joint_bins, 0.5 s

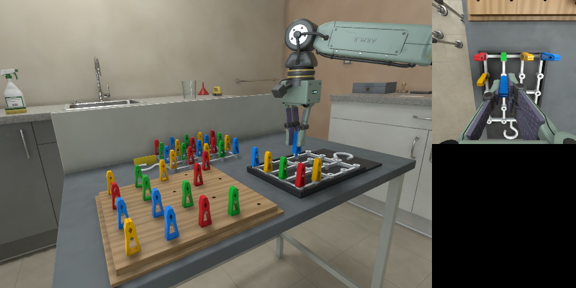R joints 59 105 -75 101 -72 101 -67, 702 -52 122, -1 1 -100, 92 39 0, 12. Torso joints 546. Camera 146 228 281, 96 -11 -27, -13 -99 -4

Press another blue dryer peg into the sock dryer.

132 122 114 134 120 114 125 13 128
